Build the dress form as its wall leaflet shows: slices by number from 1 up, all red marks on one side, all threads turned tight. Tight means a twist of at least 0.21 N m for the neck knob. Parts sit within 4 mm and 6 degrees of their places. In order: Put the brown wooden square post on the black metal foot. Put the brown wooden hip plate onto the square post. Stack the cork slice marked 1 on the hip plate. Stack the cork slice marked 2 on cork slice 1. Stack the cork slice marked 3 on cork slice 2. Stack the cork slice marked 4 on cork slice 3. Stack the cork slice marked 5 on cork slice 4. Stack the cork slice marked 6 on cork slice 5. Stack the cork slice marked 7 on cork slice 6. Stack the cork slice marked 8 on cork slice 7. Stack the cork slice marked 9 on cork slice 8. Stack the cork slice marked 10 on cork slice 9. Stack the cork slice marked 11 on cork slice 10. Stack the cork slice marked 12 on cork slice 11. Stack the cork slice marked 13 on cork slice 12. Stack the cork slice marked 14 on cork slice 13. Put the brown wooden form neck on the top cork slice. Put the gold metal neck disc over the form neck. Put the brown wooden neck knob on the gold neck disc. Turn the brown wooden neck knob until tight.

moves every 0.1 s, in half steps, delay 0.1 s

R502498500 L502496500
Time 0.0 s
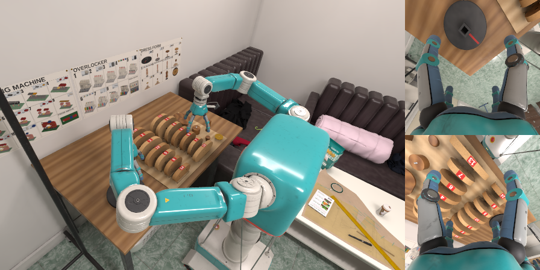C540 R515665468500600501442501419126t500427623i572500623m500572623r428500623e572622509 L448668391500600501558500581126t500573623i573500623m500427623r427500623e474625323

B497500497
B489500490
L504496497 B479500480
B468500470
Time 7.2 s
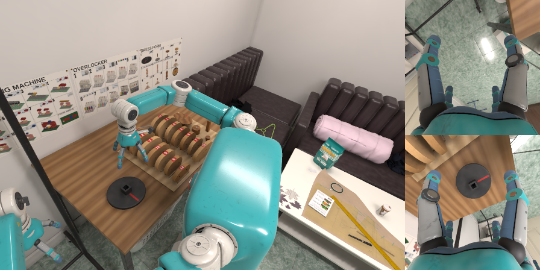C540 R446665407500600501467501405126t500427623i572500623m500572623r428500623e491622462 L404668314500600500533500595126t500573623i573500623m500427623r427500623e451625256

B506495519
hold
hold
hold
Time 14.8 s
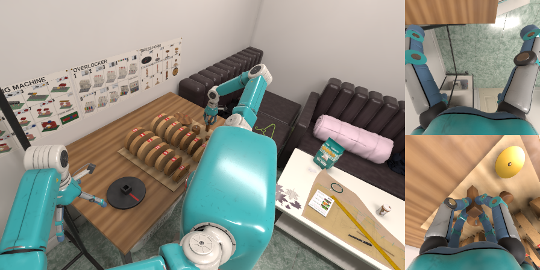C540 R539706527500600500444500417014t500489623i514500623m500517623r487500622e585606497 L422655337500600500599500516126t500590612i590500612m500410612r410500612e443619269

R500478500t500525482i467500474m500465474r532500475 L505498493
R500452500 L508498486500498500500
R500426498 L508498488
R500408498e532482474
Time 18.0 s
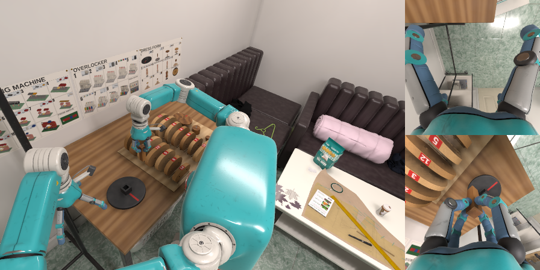C540 R454668418501600500442500418013t500490623i514500622m500516623r487500622e494628479 L423655335500600500598500517126t500590612i590500612m500410612r410500612e444619267

R443522423m501457458e453510421
R451544432m501457458e463522430
R467562451i459500457m501457458
R483570473
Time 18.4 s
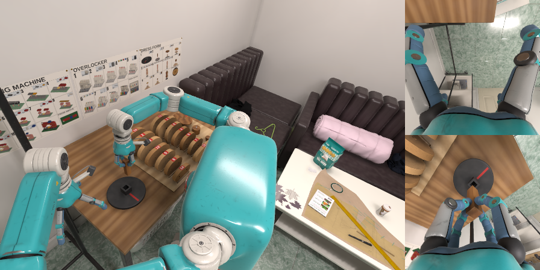C540 R442676402501600500443500418013t500490622i514500622m500516622r488500622e483630462 L423655335500600500598500517126t500590612i590500612m500410612r410500612e444619267

R494566489
R499556496
R502532498
hold
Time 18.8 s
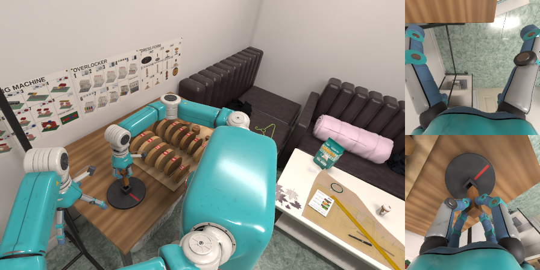C540 R440690399501600500442500418013t500490622i514500622m500516622r488500622e481638458 L423655335500600500598500517126t500590612i590500612m500410612r410500612e444619267

hold
hold
R496512511496500503500
R493528520494498503500
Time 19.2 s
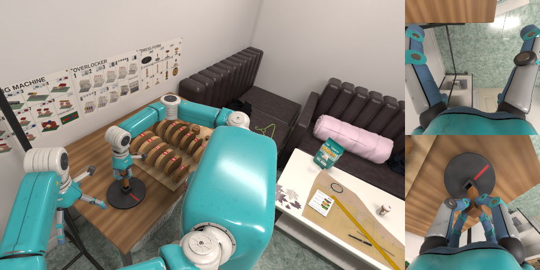C540 R440690399500600499443499418013t500490622i514500622m500516622r488500622e481639458 L423655335500600500598500517126t500590612i590500612m500410612r410500612e444619267

R497528515496498501500
R499518504
R500512498
R502510498
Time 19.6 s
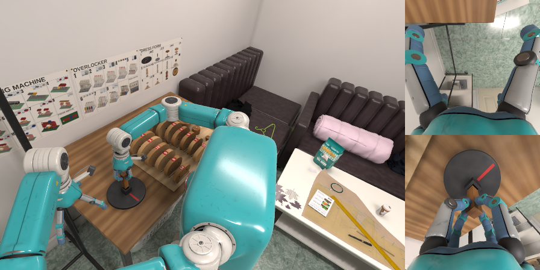C540 R439696402499600497443497418013t500490622i514500622m500516622r488500622e483642461 L423655335500600500598500517126t500590612i590500612m500410612r410500612e444619267

R502512500
R502514500
R502516500
R502516500
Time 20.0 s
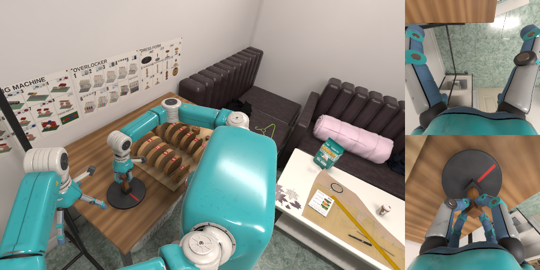C540 R439700402500600497443497418013t500490622i514500622m500516622r488500622e483644460 L423655335500600500598500517126t500590612i590500612m500410612r410500612e444619267

R502516500
R502516500
R502514500
R500510500
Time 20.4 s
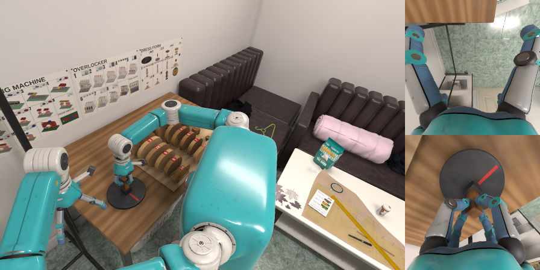C540 R439704402499600497443497418013t500490622i514500622m500516622r488500622e483647460 L423655335500600500598500517126t500590612i590500612m500410612r410500612e444619267

R500504500
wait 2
Rt500518489i474500482m501473483r524500484
R502500500t500500501i499500500m500499500r501500500
Rt500499500i501500500m500501500r499500500
R500498500t500498500i502500500m500502500r498500500
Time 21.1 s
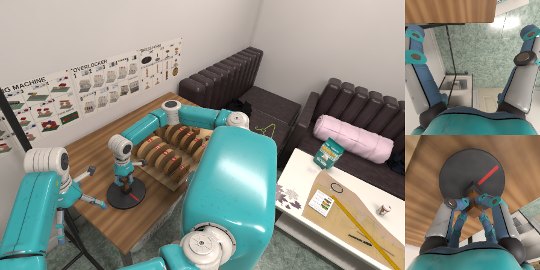C540 R439704402499600497443497418015t500489623i515500623m500517623r487500622e483647460 L423655335500600500598500517126t500590612i590500612m500410612r410500612e444619267

R500480500t500497498i502500499m500503499r497500499
R502456502t500490499i507500500m500507500r492500500e496474503
R506428509t500482500i516500500m500516500r483500501e501456514
R510414521500496500500t500477501i523500501m500522501r477500501
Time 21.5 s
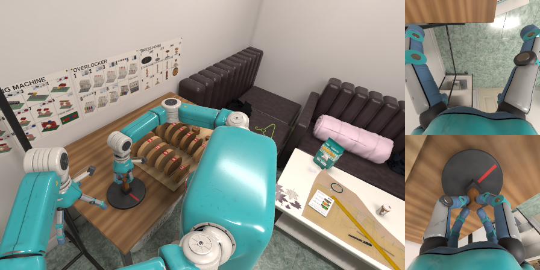C540 R439699402499600497443497418028t500481622i520500623m500523623r481500622e483645460 L423655335500600500598500517126t500590612i590500612m500410612r410500612e444619267

R520418543500492500500t500474500i527500500m500526500r473500500
R528434566500490500500t500474500i528500500m500527500r472500500
R534458585500486500500t500474500i528500500m500528500r472500500
R539480592500484500500t500477500i526500499m500524499r473500499
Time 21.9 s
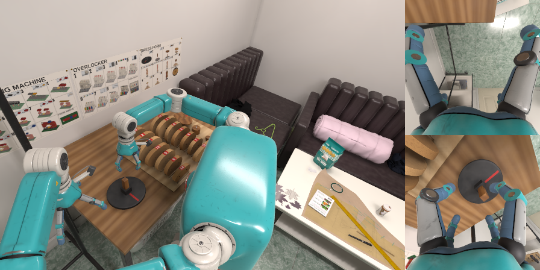C540 R444683414499600497449497414091t500449624i552500624m500553624r449500624e487636470 L423655335500600500598500517126t500590612i590500612m500410612r410500612e444619267

R540494594502484500500t500485500r482500499
R540496596502484500500t500491499i508500499r491500499
R540498596500484500500e567492565
R540498596500484500500e575488563
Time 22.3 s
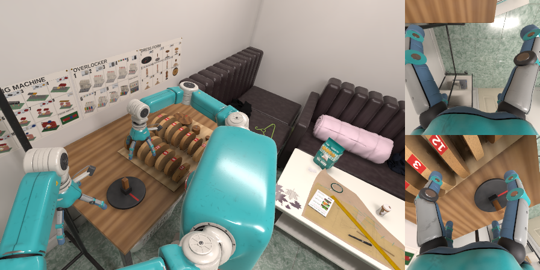C540 R451682432499600498458498409126t500429623i572500623m500572623r427500623e500635486 L423655335500600500598500517126t500590612i590500612m500410612r410500612e444619267

R540498596500484500500t500499500
R540498596500484500500
R538498597502484500500
R538498597502484500500
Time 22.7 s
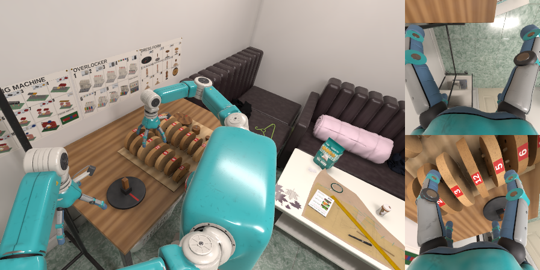C540 R461682457499600498471498404126t500427623i573500623m500572623r427500623e517633499 L423655335500600500598500517126t500590612i590500612m500410612r410500612e444619267

R540496596500484500500
R540498596500484500500
R538498597502484502500
R540498596502484502500e565480512
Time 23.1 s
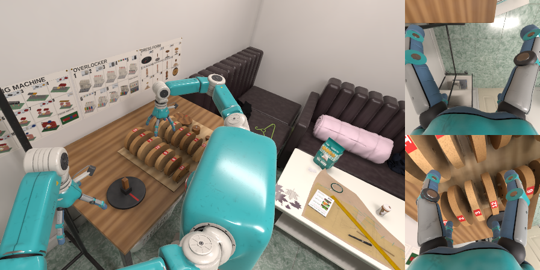C540 R469682478500600498484498401126t500427623i573500623m500572623r427500623e534630506 L423655335500600500598500517126t500590612i590500612m500410612r410500612e444619267

R540498596502484500500e563478509
R540498596500484500500e554480504
R540498596500484502500
R540498598502484502500
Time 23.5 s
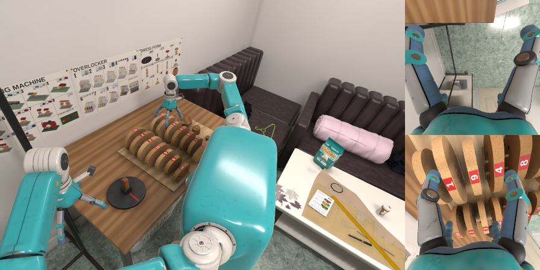C540 R478682500500600498496498400126t500427623i573500623m500572623r427500623e548626508 L423655335500600500598500517126t500590612i590500612m500410612r410500612e444619267

R540498598502484500500
R538498597502484500500
R538498597502484502500
R540502596502484502500
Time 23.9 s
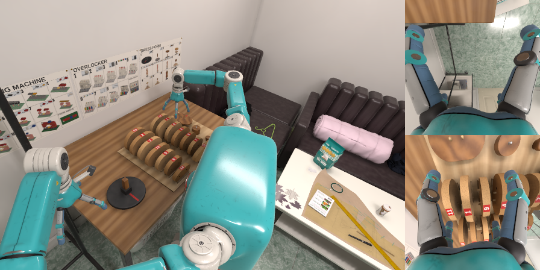C540 R487682521500600499508499400126t500427623i573500623m500572623r427500623e557623508 L423655335500600500598500517126t500590612i590500612m500410612r410500612e444619267

R539518592502484500500
R534536583502486500500
R526556562502490500500
R517566538502494500500
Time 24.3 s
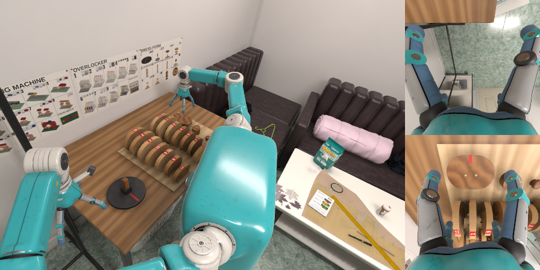C540 R494688541500600499519499402126t500427623i573500623m500572623r427500623e558625509 L423655335500600500598500517126t500590612i590500612m500410612r410500612e444619267

R509562517e492518501
R505550505
R502528500
R502508500
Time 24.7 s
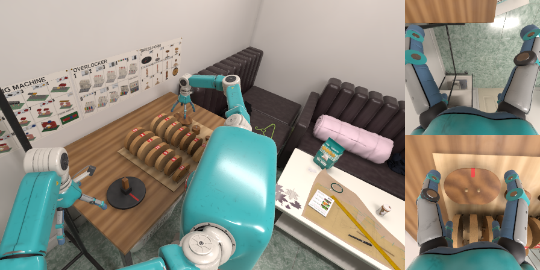C540 R496700544500600500521500402126t500427623i573500623m500572623r427500623e556630509 L423655335500600500598500517126t500590612i590500612m500410612r410500612e444619267

hold
hold
R502520500
R502542500500504502500
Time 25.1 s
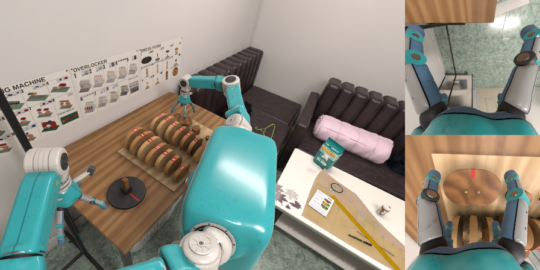C540 R496702544500600500521500402126t500427623i573500623m500572623r427500623e556630509 L423655335500600500598500517126t500590612i590500612m500410612r410500612e444619267

R502552500 L502498500
R502550502500502500500
R502542500500502500500
R502530500
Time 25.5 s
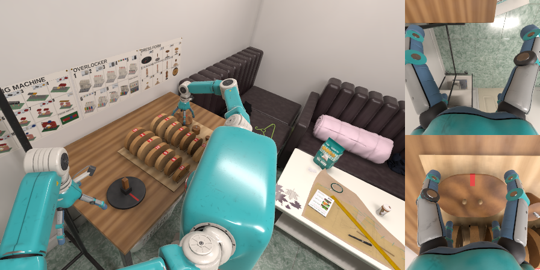C540 R496713544500600500519500402126t500427623i573500623m500572623r427500623e555635510 L423655335500600500598500517126t500590612i590500612m500410612r410500612e444619267

R502514500
hold
hold
hold
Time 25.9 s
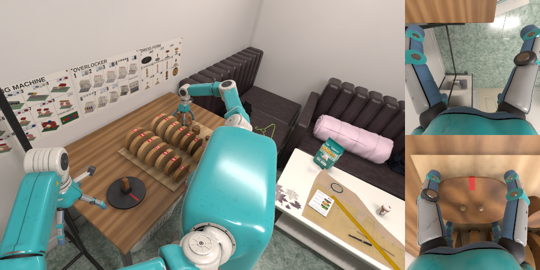C540 R496717544500600500518500402126t500427623i573500623m500572623r427500623e554637510 L423655335500600500598500517126t500590612i590500612m500410612r410500612e444619267

Rt500505500i495500500m500495500r505500500
Rr506500500
Rt500505500i495500500m500495500r505500500
Rt500504500i495500500m500495500r505500500
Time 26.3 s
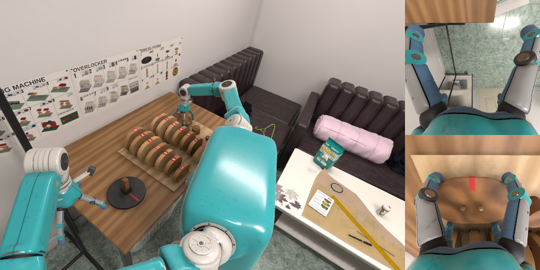C540 R496717544500600500518500402123t500431623i568500623m500567623r432500623e554637510 L423655335500600500598500517126t500590612i590500612m500410612r410500612e444619267

Rt500502500i495500500m500495500r505500500
Rt500501501i497500501m500497501r504500501
Rt500507503i489500503m500490503r511500503
Rt500512503i481500503m500482503r518500503
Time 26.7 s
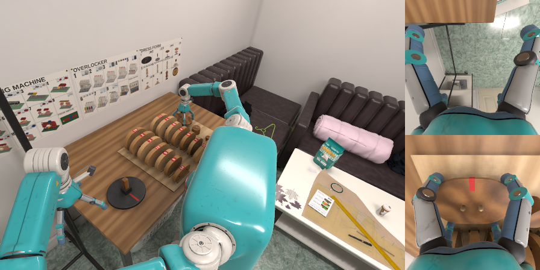C540 R496717544500600500518500402120t500432623i567500623m500566623r434500623e554637510 L423655335500600500598500517126t500590612i590500612m500410612r410500612e444619267

Rt500513502i479500503m500480503r520500503
hold
hold
R500494500 L502494500
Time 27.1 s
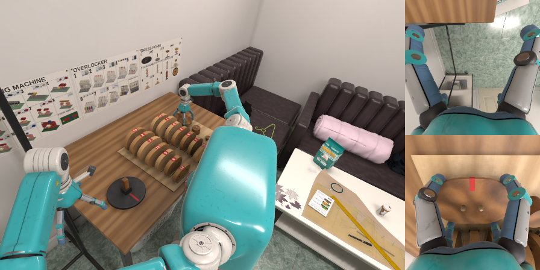C540 R496717544500600500518500402117t500434624i565500623m500564624r435500624e554637510 L423655335500600500598500517126t500590612i590500612m500410612r410500612e444619267

R500486500e502496500 L502484500e500494500
R502472500e506490499 L502472500e498486502
R504460499e508480499 L502460498e498476502
R502450500e506472499 L502452498e500468502
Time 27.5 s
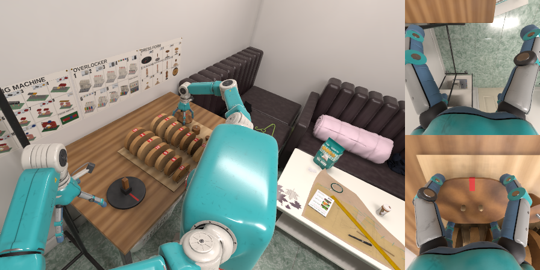C540 R496712544500600500518500402117t500434624i565500623m500564624r435500624e555636509 L423650335500600500599500517126t500590612i590500612m500410612r410500612e444618268

R500446498e506472499 L502448500e499468504
R500448500e506470499 L502448500e499466504
R502454500e504468499 L502454500e500464502
R502460498e502472500 L502462500e500468502
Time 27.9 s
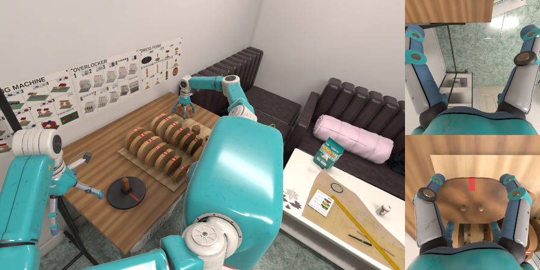C540 R496701545500600500518500402117t500434624i565500623m500564624r435500624e556630509 L423640335500600500599500517126t500590612i590500612m500410612r410500612e444610268

R500462498e502474500 L502464500e500470500
R502464500e502474498 L500464498e500470500
R502458500e502470498 L502456498e500466502
R502456500e502468498 L502456500e500462502
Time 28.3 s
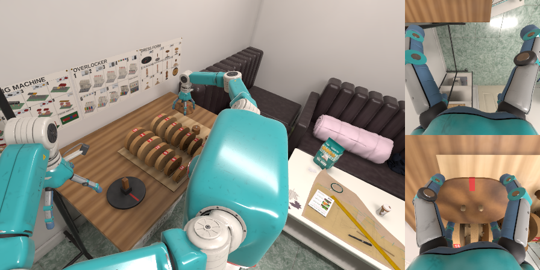C540 R496694544500600500518500402117t500434624i565500623m500564624r436500624e556623509 L423632335500600500599500517126t500590612i590500612m500410612r410500612e444603269

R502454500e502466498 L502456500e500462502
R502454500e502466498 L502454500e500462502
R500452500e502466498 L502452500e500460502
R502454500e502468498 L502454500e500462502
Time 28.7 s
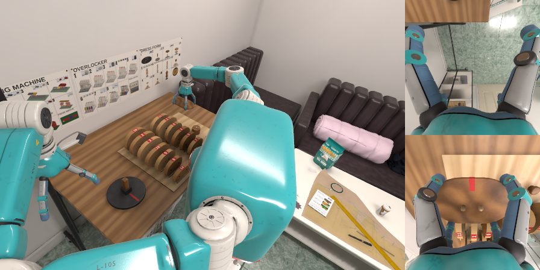C540 R496684544500600500518500402117t500434624i565500623m500564624r436500624e557616509 L423622335500600500599500517126t500590612i590500612m500410612r410500612e444594269

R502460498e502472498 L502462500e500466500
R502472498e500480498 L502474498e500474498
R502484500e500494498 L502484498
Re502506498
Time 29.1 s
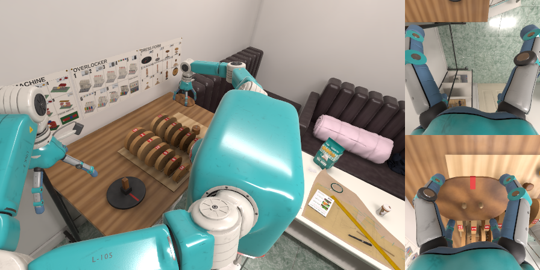C540 R496677544500600500518500402103t500440625i557500625m500556625r443500625e557610508 L423615335500600500598500517126t500590612i590500612m500410612r410500612e444587269

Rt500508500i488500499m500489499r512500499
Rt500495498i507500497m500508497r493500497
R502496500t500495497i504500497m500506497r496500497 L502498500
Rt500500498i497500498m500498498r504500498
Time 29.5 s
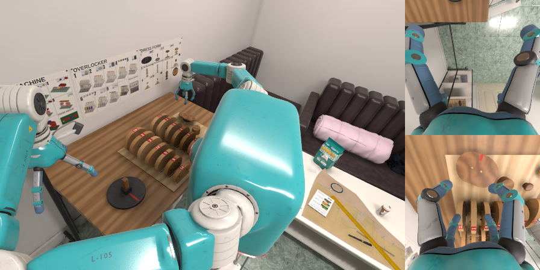C540 R496677544500600500518500402085t500447625i545500625m500545625r455500625e557611508 L423615335500600500599500517126t500590612i590500612m500410612r410500612e444586269

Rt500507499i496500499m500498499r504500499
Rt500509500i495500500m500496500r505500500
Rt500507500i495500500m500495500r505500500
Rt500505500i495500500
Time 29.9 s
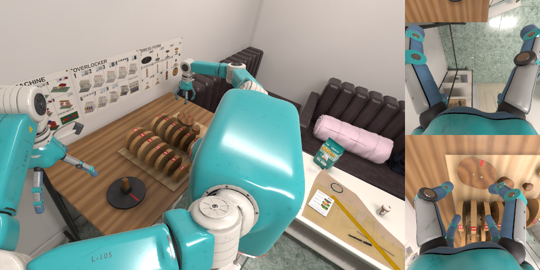C540 R496677544500600500518500402082t500451623i544500623m500546623r456500623e557610508 L423615335500600500599500517126t500590612i590500612m500410612r410500612e444586269

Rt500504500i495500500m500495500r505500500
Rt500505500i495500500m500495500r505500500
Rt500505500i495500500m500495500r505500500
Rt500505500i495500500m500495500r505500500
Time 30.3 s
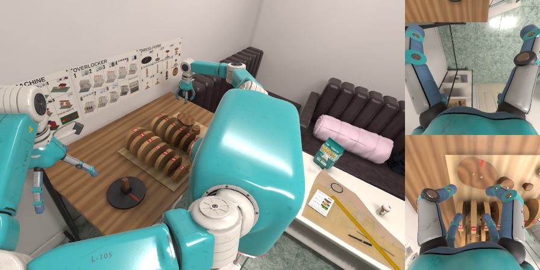C540 R496677544500600500518500402070t500456623i538500623m500540623r462500623e557610508 L423615335500600500599500517126t500590612i590500612m500410612r410500612e444586269

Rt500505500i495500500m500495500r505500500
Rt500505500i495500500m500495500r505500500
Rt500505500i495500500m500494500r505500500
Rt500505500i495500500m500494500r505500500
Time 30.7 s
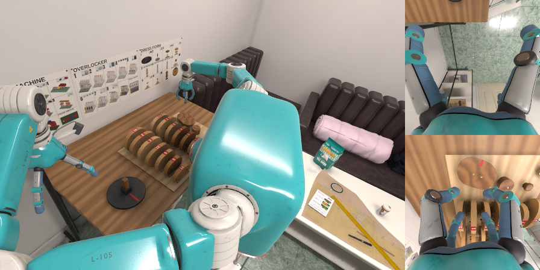C540 R496677544500600500518500402058t500463623i532500623m500534623r468500623e557610508 L423615335500600500599500517126t500590612i590500612m500410612r410500612e444586269

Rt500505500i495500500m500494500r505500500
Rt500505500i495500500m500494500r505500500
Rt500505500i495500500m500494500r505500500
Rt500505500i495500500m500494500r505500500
